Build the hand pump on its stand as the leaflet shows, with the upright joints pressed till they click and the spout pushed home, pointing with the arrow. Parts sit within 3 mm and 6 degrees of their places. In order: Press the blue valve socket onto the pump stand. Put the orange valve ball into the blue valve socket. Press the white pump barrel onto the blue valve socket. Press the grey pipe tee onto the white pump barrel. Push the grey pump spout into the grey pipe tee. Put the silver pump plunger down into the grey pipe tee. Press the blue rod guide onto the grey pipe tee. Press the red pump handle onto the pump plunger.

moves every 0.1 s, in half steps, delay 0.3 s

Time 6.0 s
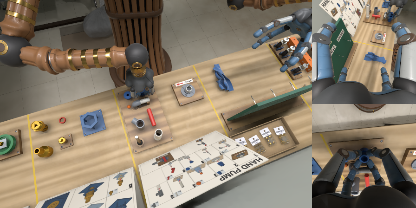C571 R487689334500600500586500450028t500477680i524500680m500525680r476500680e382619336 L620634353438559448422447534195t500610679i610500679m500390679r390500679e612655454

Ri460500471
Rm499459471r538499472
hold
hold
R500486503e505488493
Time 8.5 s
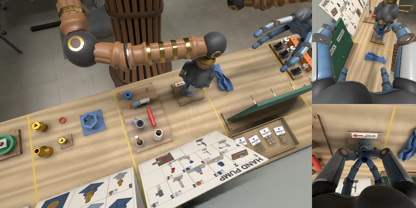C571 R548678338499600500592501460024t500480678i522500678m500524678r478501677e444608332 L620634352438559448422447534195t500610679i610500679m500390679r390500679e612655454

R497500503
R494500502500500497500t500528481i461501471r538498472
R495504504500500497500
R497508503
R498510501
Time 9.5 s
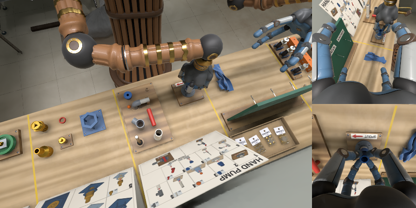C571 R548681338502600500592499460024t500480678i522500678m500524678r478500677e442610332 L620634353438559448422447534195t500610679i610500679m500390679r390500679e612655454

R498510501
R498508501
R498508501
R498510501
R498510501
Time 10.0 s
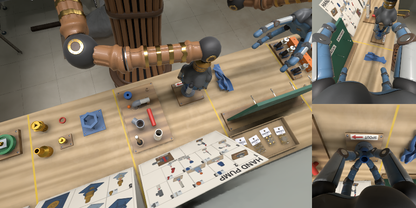C571 R548684338501600500592499460024t500480678i522501678m500524678r478500677e442612332 L620634352438559448422447534195t500610679i610500679m500390679r390500679e612655454

R498508501
R498514501
R498518501
R498522501t500529481i461499472r539500472
R498524501e505506503
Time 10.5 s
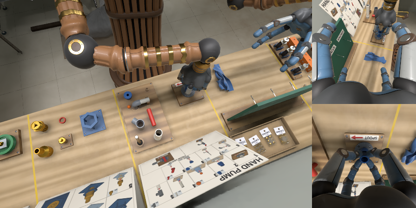C571 R548686338502600500592499460024t500480678i522501677m500524678r478500677e442613333 L620634353438559448422447534195t500610679i610500679m500390679r390500679e612655454

R500518500e504502502
R500500500e504502502
Re503506503
hold
hold
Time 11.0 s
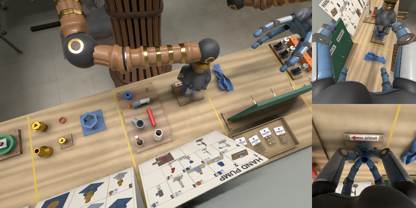C571 R548686338502600500592499460024t500480678i522500677m500523678r478500677e443613333 L620634353438559448422447534195t500610679i610500679m500390679r390500679e612655454

hold
hold
R498498501
hold
hold
hold
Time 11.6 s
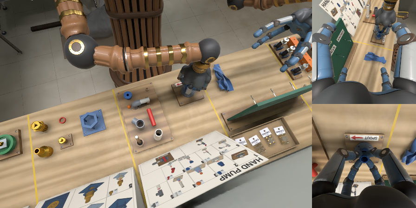C571 R548686338501600500592499460024t500480678i522500678m500523678r478500677e443613333 L620634353438559448422447534195t500610679i610500679m500390679r390500679e612655454

R497498503
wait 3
R498498501t500522486i469500480m500468480r531499480
R498500501t500508496i489500494m500488494r511500494
R500502500t500499500i501500500m500501500r499500500
Rt500499500m500501500
Rt500499500i501500500m500502500r499500500
Rt500499500i501500500m500502500r498500500
Rt500494500i505500500m500506500r494500500
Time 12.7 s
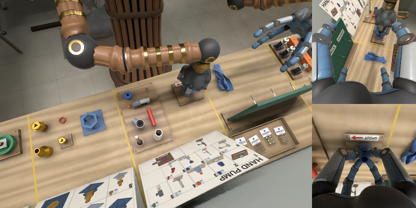C571 R548686338502600500592499460027t500478679i523500678m500525678r477500678e442613333 L620634353438559448422447534195t500610679i610500679m500390679r390500679e612655454

Rt500490499i509500500m500507500r491500500
Rt500491499m500504500r493500500
Rt500496500i504500501r497500501
Rm500500501
Rr500500501
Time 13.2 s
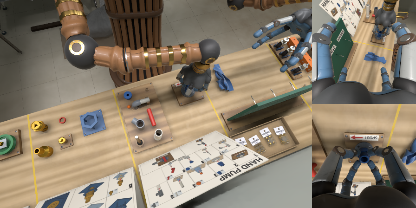C571 R548686337502600500592499460042t500470678i530500678m500531678r470500678e442613333 L620634352438559448422447534195t500610679i610500679m500390679r390500679e612655454

R497496503
R497484503
R497466503
R492448499502496499500
R481438495503492497500
R457440486505484491500e446482482
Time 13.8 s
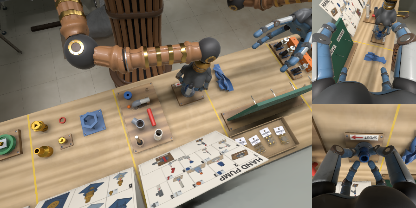C571 R548684338502600500592498460045t500468679i533500679m500532679r468500679e442613333 L620634352438559448422447534195t500610679i610500679m500390679r390500679e612655454

R433450478507474486500e414490480
R415466472509470485500e395500485
R411478470510470484500
R409486468510470484500
R408492470507470484500
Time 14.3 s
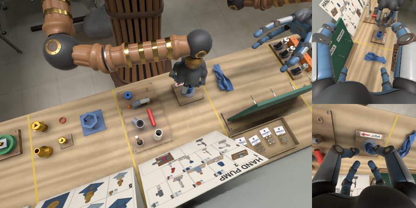C571 R538669334509599505596492475045t500468679i533500679m500532679r468500679e430608329 L620634352438559448422447534195t500610679i610500679m500390679r390500679e612655454

R406498468506470482500e392524519
R406502468505470481500e397524525
R406504468505470481500e405526532
R408508470505472481500e411528537
R408512470502472480500e418530542
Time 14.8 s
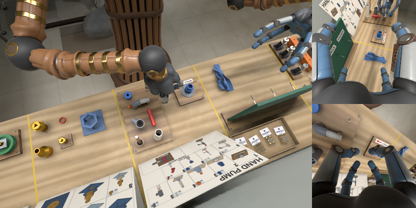C571 R513667325523596516597476502045t500468679i533500679m500532679r468500679e398614331 L620634353438559448422447534195t500610679i610500679m500390679r390500679e612655454

R408514470501472479500e425530544
R411518470501472479500e436530545
R412524471501472479500e443530547
R413532473499474477500e450530546
R417540475499474477500
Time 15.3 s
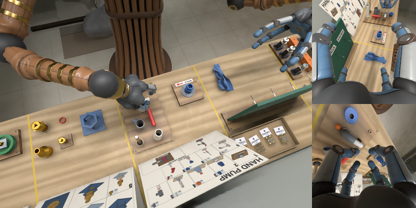C571 R489670316537589526586457527045t500468679i533500679m500532679r468500679e372622342 L620634353438559448422447534195t500610679i610500679m500390679r390500679e612655454

R436548482498478481500
R457552492497484484500
R479546499498490491500
R493532504497496497500
R501516504
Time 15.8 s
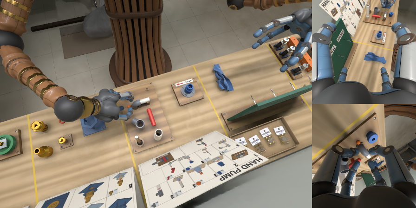C571 R469680310547581535567441545045t500468679i533500679m500532679r468500679e359632355 L620634353438559448422447534195t500610679i610500679m500390679r390500679e612655454

hold
hold
hold
Rt500512501i492500500m500508499r508500500
Rt500517497m500515504
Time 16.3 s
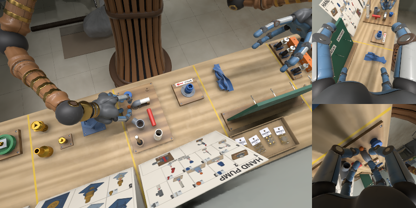C571 R468686310549580536564440548045t500468679i533500679m500532679r468500679e359637359 L620634353438559448422447534195t500610679i610500679m500390679r390500679e612655454

Rt500526487m500516504
Rt500530479m500517504
Rt500526480m500514501r501500500
Rt500520483m500513500
Rt500517485m500513500
Rt500516479m500513500
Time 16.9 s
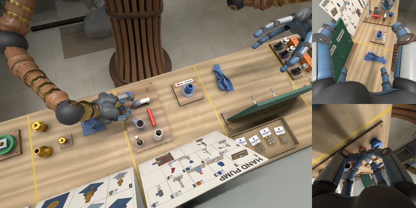C571 R468686310549580536564440548033t500496667i525500679m500548683r475500679e359636359 L620634353438559448422447534195t500610679i610500679m500390679r390500679e612655454

Rt500517477m500513499
Rt500512482m500513499
Rt500507487m500512498
Rt500503492m500512498
R497500503t500501494m500512497
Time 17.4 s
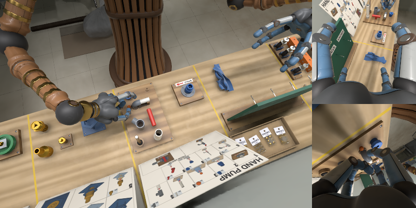C571 R468686310549580535564440548022t500527636i525500679m500568683r475500679e359636359 L620634353438559448422447534195t500610679i610500679m500390679r390500679e612655454

R499510506m500511498
R505522509503498500500t500500499m500507498
R507532512e510508500
R509538511500500500500t500500501e508510504
R506532508
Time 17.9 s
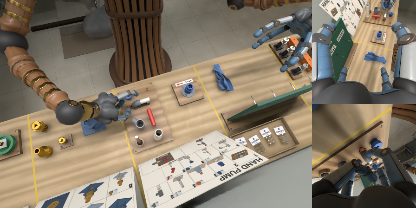C571 R468687311549580535564440548032t500534621i525500679m500586680r475500679e359637359 L620634353438559448422447534195t500610679i610500679m500390679r390500679e612655454

R504522507
R501510504
hold
hold
hold
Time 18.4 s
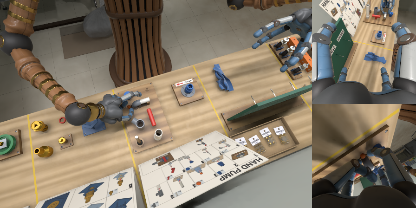C571 R470696313548580537564439547036t500534622i525500679m500589679r475500679e361640360 L620634353438559448422447534195t500610679i610500679m500390679r390500679e612655454

Ri492500500r508500500
hold
Ri492500500r508500500
Ri492500499r508500499
hold
Ri492500498r508500498
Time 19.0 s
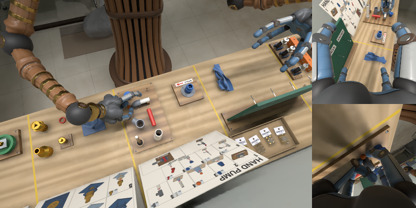C571 R470696313548580537564440548036t500534622i519500679m500589679r481500680e361640360 L620634353438559448422447534195t500610679i610500679m500390679r390500679e612655454

Ri492500498r509499498
Ri491499498r510499497
Ri489499496r513498495
Ri486499492r514498492
Ri487498493r511497494
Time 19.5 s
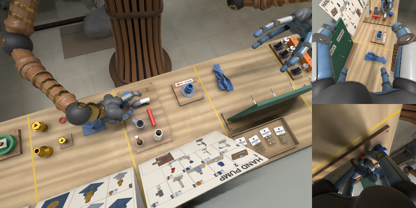C571 R470696313548580537564439548036t500534622i516500681m500589679r484501681e361640360 L620634353438559448422447534195t500610679i610500679m500390679r390500679e612655454

hold
R497500503
R493486498
R492470496
R500448497500504500500
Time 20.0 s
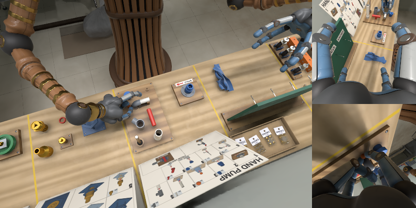C571 R470696313548580537564439548036t500534622i515500681m500589679r485500681e361640360 L620634353438559448422447534195t500610679i610500679m500390679r390500679e612655454

R513434503498510501500e493478488
R539432512498518501500e499482486
R565436522498522501500e511492485
R583446528497524500500e523500484
R589456533499526498500e529504484
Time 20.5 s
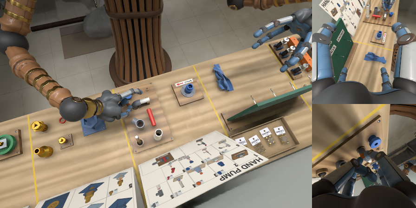C571 R472684312549580533567440544036t500534622i515498681m500589679r485498681e360637359 L620634352438559448422447534195t500610679i610500679m500390679r390500679e612655454

R593464538500526497500e536510484
R595468536499526496500e543512483
R595474536499526496500e549514483
R596478538499526496500e554516484
R597484539499526493500e561520486
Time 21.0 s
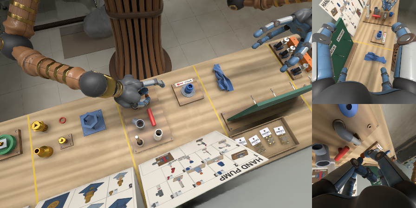C571 R496671320555581520576441528036t500534622i515498681m500590679r485498681e366636354 L620634353438559448422447534195t500610679i610500679m500390679r390500679e612655454

R599488538499526493500
R599494538499526493500
R597500539501526492500
R592514536500524490500
R584530532500522490500
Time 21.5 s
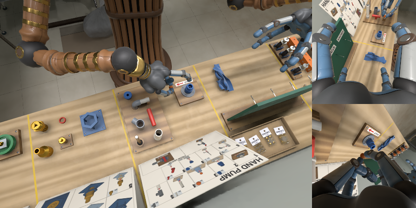C571 R524667329561579505579439509036t500534622i515498681m500590679r485498681e381640349 L620634353438559448422447534195t500610679i610500679m500390679r390500679e612655454

R559546524499518493500e544540526
R533554515499512496500
R511548507
R501536504
R497518500
